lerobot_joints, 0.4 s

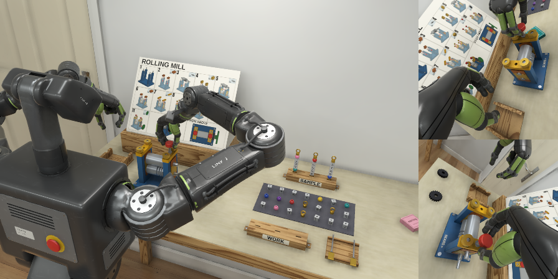R joints 111 42 -98 103 115 -55 -18, 457 -64 186, 5 1 -100, 26 97 2, 27, tips 15 27 124, 24 68 125, 6 69 125, -10 43 56, -22 42 51. L joints 92 55 -66 112 92 -77 14, 455 161 211, 0 -1 -100, -71 70 -1, 35, tips 15 -22 124, 24 -71 125, 6 -72 125, -10 -40 66, -21 -39 59. Torso joints 367. Base. Camera -484 -546 821, 81 29 -51, 35 -94 2
{"right_j1.pos": 111.1, "right_j2.pos": 41.9, "right_j3.pos": -98.1, "right_j4.pos": 103.4, "right_j5.pos": 114.9, "right_j6.pos": -55.0, "right_j7.pos": -17.7, "right_grip.pos": 28, "right_thumb_x.pos": 14.6, "right_thumb_y.pos": 26.7, "right_thumb_z.pos": 124.1, "right_index_x.pos": 23.7, "right_index_y.pos": 68.3, "right_index_z.pos": 124.7, "right_middle_x.pos": 6.0, "right_middle_y.pos": 69.0, "right_middle_z.pos": 125.2, "right_ring_x.pos": -10.3, "right_ring_y.pos": 42.9, "right_ring_z.pos": 55.7, "right_little_x.pos": -22.3, "right_little_y.pos": 41.9, "right_little_z.pos": 50.6, "left_j1.pos": 91.6, "left_j2.pos": 54.9, "left_j3.pos": -65.9, "left_j4.pos": 112.3, "left_j5.pos": 91.9, "left_j6.pos": -76.7, "left_j7.pos": 14.3, "left_grip.pos": 36, "left_thumb_x.pos": 15.2, "left_thumb_y.pos": -21.8, "left_thumb_z.pos": 124.4, "left_index_x.pos": 23.9, "left_index_y.pos": -71.3, "left_index_z.pos": 125.0, "left_middle_x.pos": 6.4, "left_middle_y.pos": -71.7, "left_middle_z.pos": 125.1, "left_ring_x.pos": -9.7, "left_ring_y.pos": -40.1, "left_ring_z.pos": 65.6, "left_little_x.pos": -21.0, "left_little_y.pos": -39.4, "left_little_z.pos": 59.2, "t1.pos": 367.4, "forward.pos": 0.0, "left.pos": 0.0, "turn_left.pos": 0.0}

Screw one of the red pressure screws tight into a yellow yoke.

{"right_j1.pos": 111.4, "right_j2.pos": 44.0, "right_j3.pos": -97.9, "right_j4.pos": 106.2, "right_j5.pos": 115.0, "right_j6.pos": -55.3, "right_j7.pos": -16.6, "right_grip.pos": 32, "right_thumb_x.pos": 14.5, "right_thumb_y.pos": 23.6, "right_thumb_z.pos": 124.1, "right_index_x.pos": 23.5, "right_index_y.pos": 69.3, "right_index_z.pos": 124.7, "right_middle_x.pos": 6.0, "right_middle_y.pos": 69.0, "right_middle_z.pos": 125.2, "right_ring_x.pos": -10.2, "right_ring_y.pos": 40.6, "right_ring_z.pos": 63.7, "right_little_x.pos": -21.2, "right_little_y.pos": 39.7, "right_little_z.pos": 57.1, "left_j1.pos": 91.6, "left_j2.pos": 54.9, "left_j3.pos": -65.9, "left_j4.pos": 112.4, "left_j5.pos": 91.8, "left_j6.pos": -76.8, "left_j7.pos": 14.4, "left_grip.pos": 36, "left_thumb_x.pos": 15.1, "left_thumb_y.pos": -22.0, "left_thumb_z.pos": 124.4, "left_index_x.pos": 23.9, "left_index_y.pos": -71.6, "left_index_z.pos": 125.0, "left_middle_x.pos": 6.3, "left_middle_y.pos": -71.8, "left_middle_z.pos": 125.1, "left_ring_x.pos": -9.8, "left_ring_y.pos": -40.1, "left_ring_z.pos": 65.7, "left_little_x.pos": -20.8, "left_little_y.pos": -39.4, "left_little_z.pos": 59.3, "t1.pos": 367.4, "forward.pos": 0.2, "left.pos": 0.0, "turn_left.pos": 0.0}
